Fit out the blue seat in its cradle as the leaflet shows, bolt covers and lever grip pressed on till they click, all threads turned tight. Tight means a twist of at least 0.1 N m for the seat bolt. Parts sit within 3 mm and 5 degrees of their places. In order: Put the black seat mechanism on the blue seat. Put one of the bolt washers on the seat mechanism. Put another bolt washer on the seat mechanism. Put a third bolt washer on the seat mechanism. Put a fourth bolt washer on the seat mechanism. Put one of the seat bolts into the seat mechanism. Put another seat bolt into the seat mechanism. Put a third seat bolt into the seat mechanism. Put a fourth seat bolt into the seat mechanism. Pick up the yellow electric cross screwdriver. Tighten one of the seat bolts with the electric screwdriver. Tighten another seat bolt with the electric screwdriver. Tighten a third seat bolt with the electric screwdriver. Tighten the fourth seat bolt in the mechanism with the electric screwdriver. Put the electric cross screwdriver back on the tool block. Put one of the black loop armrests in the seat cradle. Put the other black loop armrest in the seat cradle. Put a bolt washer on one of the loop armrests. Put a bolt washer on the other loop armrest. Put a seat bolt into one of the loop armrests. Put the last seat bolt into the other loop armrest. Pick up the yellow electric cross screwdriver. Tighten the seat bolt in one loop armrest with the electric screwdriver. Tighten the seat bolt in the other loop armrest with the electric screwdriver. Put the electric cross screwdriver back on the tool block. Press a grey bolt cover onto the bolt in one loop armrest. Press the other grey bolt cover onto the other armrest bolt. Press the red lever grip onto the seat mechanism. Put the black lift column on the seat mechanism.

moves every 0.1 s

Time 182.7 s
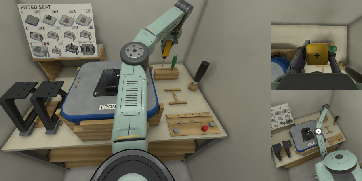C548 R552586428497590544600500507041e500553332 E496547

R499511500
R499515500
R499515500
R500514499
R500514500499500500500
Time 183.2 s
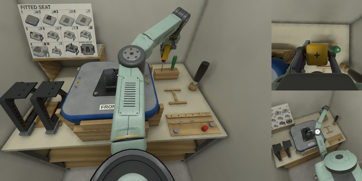C548 R552594428497590544600500507041e497556333 E496547

R500518500
R500522500
R500525499
R500525499
R500520500
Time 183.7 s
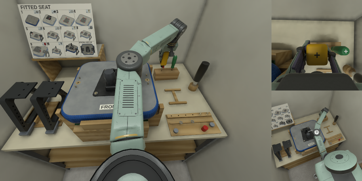C548 R552606428497590543600500507041e495561334 E496547

R500513499
hold
R500501499
hold
R500501500
R500502500500500500528
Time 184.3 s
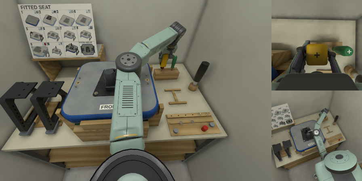C548 R552608428497590544600500507041e494563334 E496547

hold
hold
hold
hold
hold
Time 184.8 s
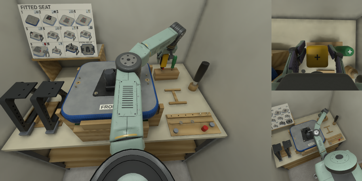C548 R552608428497590544600500507069e494563334 E496547

R500499500
R500494498
R500487494
R501477489
R501469485
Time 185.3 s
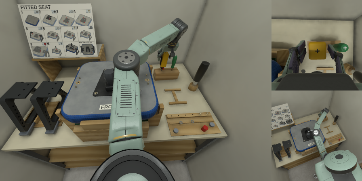C548 R552602425497590544600500507070e492560334 E496547

R502464483
R499464482499499499540e491485495
R488466478498495497540
R474471474496489495540
R461478473496486494540
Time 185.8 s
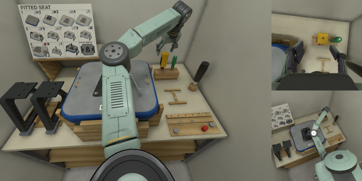C548 R545585414497591541598495517085e484552331 E496547

R455485474495485493539
R450490474495484493500
R448491474494484493500
R448494475494484494500
R447495476494484494500
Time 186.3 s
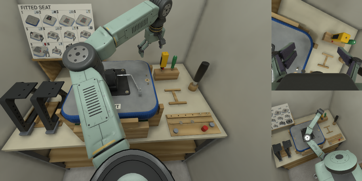C548 R520580401498594533589486544120e461549322 E496547

R447497477495484495500
R447498478495484495500
R447498478494483495500e466506477
R446499478494483495500
R445500478494483495500
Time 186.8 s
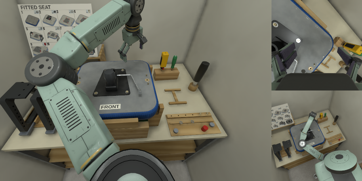C548 R496579391498597526574484566120e442551310 E496547

R446500479495484496500
R446501480495484496500
R446501480494483497500
R446502480494483497500e480492470
R447503481495484497500e482490469
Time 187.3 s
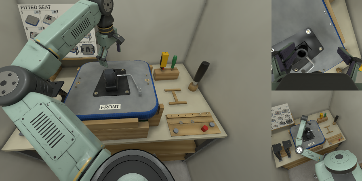C548 R469579380499599517550486585120e429551296 E496547

R445503481495484497500
R447504483495484498500
R446505484495483498500
R446506483495483498500
R445507484495483499500
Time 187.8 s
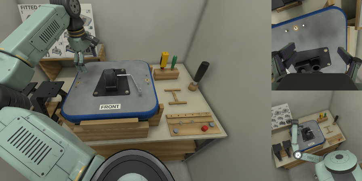C548 R438581370500600508519492598120e421551283 E496547

R446509486495484499500
R450510488495485500500
R456509491496487500500e499492492
R467507493497490500500e501489494
R479504496498493500500
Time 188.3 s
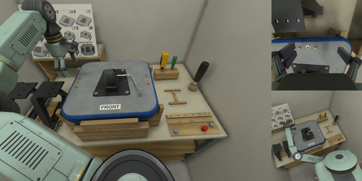C548 R417586365501600501498499600120e419550278 E496547

R491503499
R497501500
R500500500500500501500
hold
B499501500
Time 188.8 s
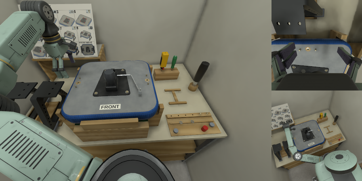C548 R414586365500600500495500600120e420549278 E496547

B495506500
B487514500
B478524500
B471531500
B466536500
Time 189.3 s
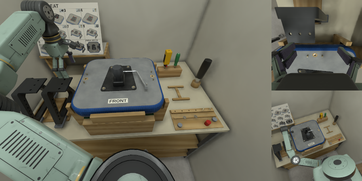C548 R414586365500600500495500600120e421549280 E496547

B466536500
B470532500
B477525500
B485516500
hold
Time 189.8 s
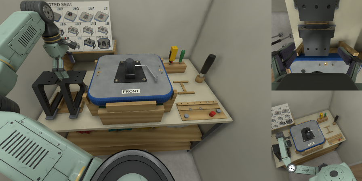C548 R414586365500600500495500600120e420550279 E496547

hold
hold
hold
hold
hold
hold
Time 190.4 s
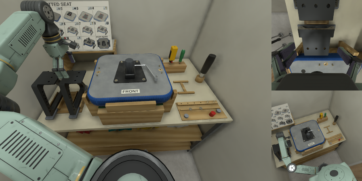C548 R414586365500600500495500600120e420549278 E496547

R500506500
R501513499
R501520499
R501522499
R500520499
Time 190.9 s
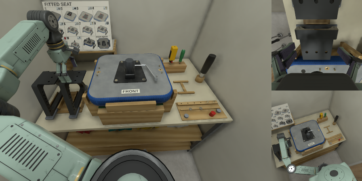C548 R415594365500600500495500600120e418553277 E496547

R500516499
R500508500
hold
hold
R500500500500500500460
R500500500500500500460
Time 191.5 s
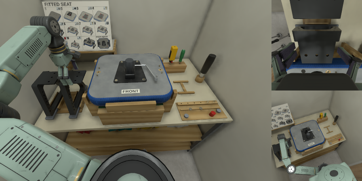C548 R415597365500600500495500600120e417555276 E496547

R500500500500500500460
R500500500500500500460
R500500500500500500460
R500500500500500500490
R500500500500500500490
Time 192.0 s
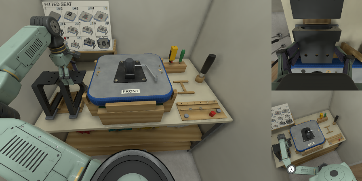C548 R415597365500600500495500600104e417555276 E496547

R500500500500500500490
hold
hold
hold
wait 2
R500495500
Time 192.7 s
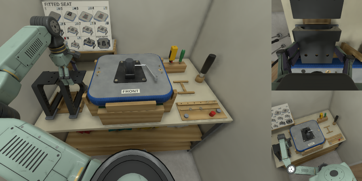C548 R415597365500600500495500600104e417555276 E496547

R500489500
R501479501
R504474504
R513480513
R522491522
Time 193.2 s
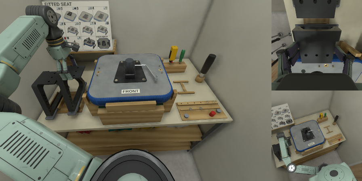C548 R417589367501600500495500600104e420551280 E496547

R526500527
R525502525
R519502519
R512501512
R505499506
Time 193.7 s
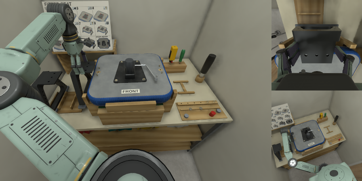C548 R428590378501600500495500600104e425551290 E496547

R502498502
hold
hold
hold
R505501500
R512503500500500501500
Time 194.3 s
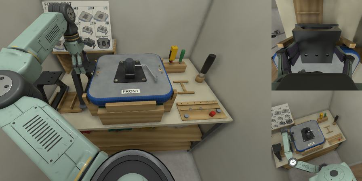C548 R429590378501600500495500600104e425551291 E496547

R520506500
R524508500
R523509501
R517508501
R509508500
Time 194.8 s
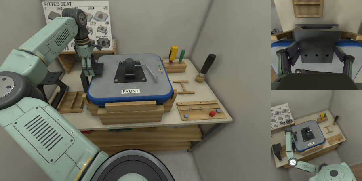C548 R438594379500600500495500600104e425552291 E496547

R503509499
R500509499
R500508500
hold
R500501500
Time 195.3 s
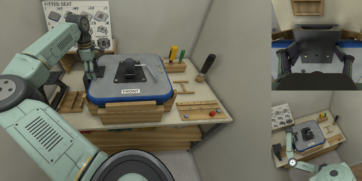C548 R440599379500600500495500600104e424554291 E496547

hold
hold
R500501500500500500516
hold
hold
hold
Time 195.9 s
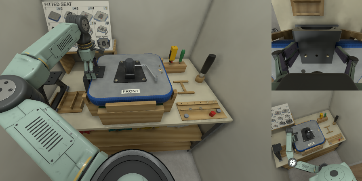C548 R440599379500600500495500600116e424555291 E496547

hold
hold
R500497500
R500491500
R498484499
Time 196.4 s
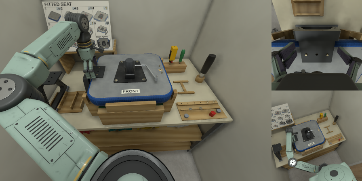C548 R440597378500600500495500600120e425554291 E496547

R494478498
R481478495
R465482491
R452488488
R447491486
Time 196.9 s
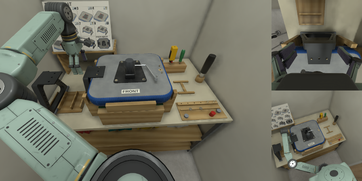C548 R424588375501600500495500600120e424550288 E496547

R445494486
R444495485
R445497485
R445497485500499501500
R448498486
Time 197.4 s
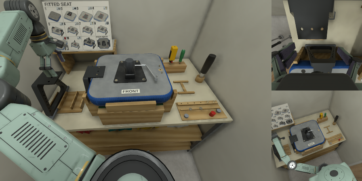C548 R396586367501600500494500600120e422550284 E496547

R451499487
R461500490
R473500494
R486500497
R494500499
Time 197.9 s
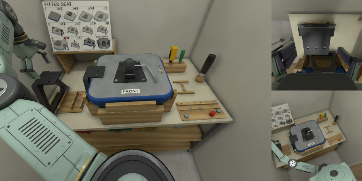C548 R382586363501600500494500600120e424551288 E496547

hold
hold
hold
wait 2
R500500501
hold
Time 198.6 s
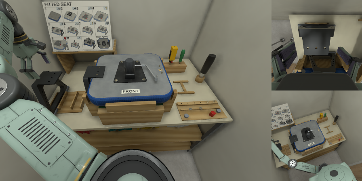C548 R381586363500600500494500600120e424551288 E496547

hold
hold
R501506499
R501513499
R500520499
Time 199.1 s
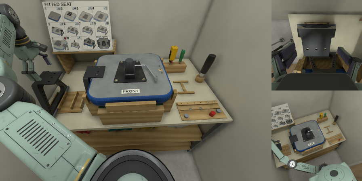C548 R381589363500600500494500600120e423552287 E496547

R499523499500501500500
R500521499
R500516499
R500508500
R500504500
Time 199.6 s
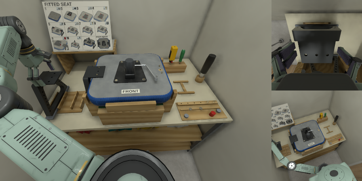C548 R381597363500600500495500600120e420556284 E496547

hold
R500500500500500500460
R500499500500500500460
R500499500500500500460
R500500500500500500460
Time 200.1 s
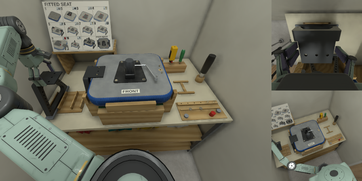C548 R381597363500600500495500600105e420556284 E496547

R500500500500500500460
R500500500500500500490
R500500500500500500490
R500500500500500500490
hold
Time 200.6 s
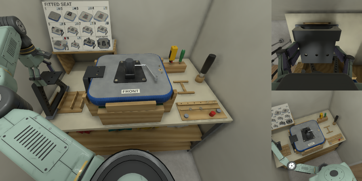C548 R381597363500600500495500600104e420556284 E496547

hold
hold
hold
R500494500
R501487500
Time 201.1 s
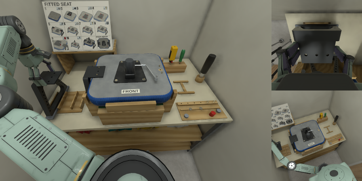C548 R381596363500600500495500600104e420556284 E496547

R504476499500499500500
R511472496500497501500
R525473489500493501500
R539480483500489499500
R546486479501487500500
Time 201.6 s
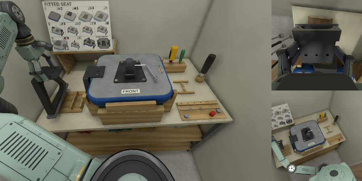C548 R390586359499600500486500599104e419550277 E496547

R550488477500486500500
R551489476500485500500
R550489474500484499500
R547490470500482499500
R542491467499481499500
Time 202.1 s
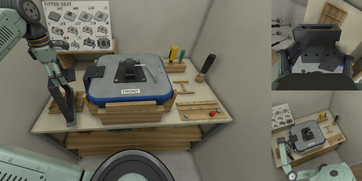C548 R418581344500600500456499590104e416545259 E496547

R539492465499481500500
R535493465500481500500e500494469
R534495465500480500500e500498470
R534496466500480499500e500500474
R537496468499480500500e500501479
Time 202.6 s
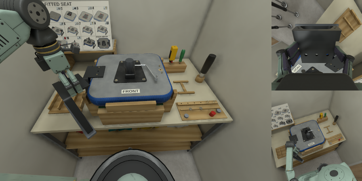C548 R434578329500600501430499572104e416542243 E496547

R540496470499480500500e501499483
R544498472499480500500e503496488
R547498475500480499500e503496491
R549498480500481499500e500499502
R552499483500480500500e499499511
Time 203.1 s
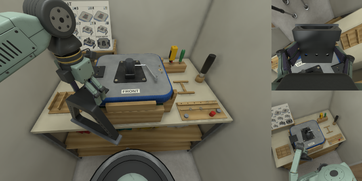C548 R456578315500600501410499543104e417541237 E496547

R553499488499480500500e498501525
R554499492499481500500e500497532
R555498497499481499500e503495541
R556498500500480499500e506493548
R557499502500480499500e511491552
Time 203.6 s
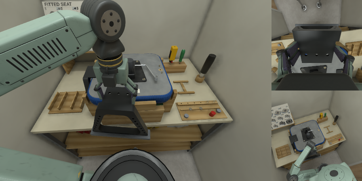C548 R484578311500600500400500508104e418539254 E496547

R557499503500481500500e518484551
R557499504500481500500e522485554
R557498505500480499500e526491559
R558498507500480499500e530496563
R556499509500481499500e535501563
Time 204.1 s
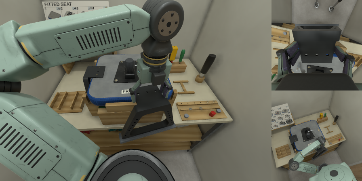C548 R515578313499600500405499470104e429533282 E496547

R554499512500481499500e539504561
R553499516499480499500e542509559
R551500521499480499500e545511554
R550501525500480499500e546512548
R545501528500481499500e543508537
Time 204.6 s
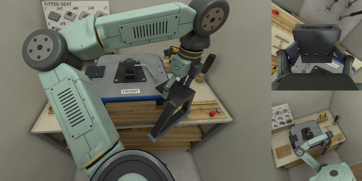C548 R541579323499600500421499439104e451536310 E496547

R541501531500481499500e540503527
R536503535500480499500e536509524
R532503538500480499500e534510521
R526504540500481499500
R522504542501480499500
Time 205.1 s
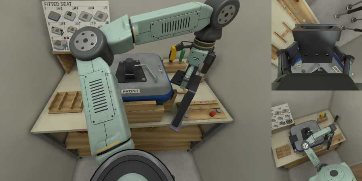C548 R557581341499600499447499415104e471539321 E496547

R516505544501480499500
R512506545500480499500
R506507547500481499500
R501508547501481499500
R494509546501482499500
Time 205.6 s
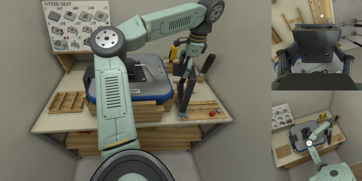C548 R561585364499600499479499402104e481540325 E496547

R489510545501483499500
R486510545501484499500
R486509541501486499500
R489507532501489499500
R492504521501493500500
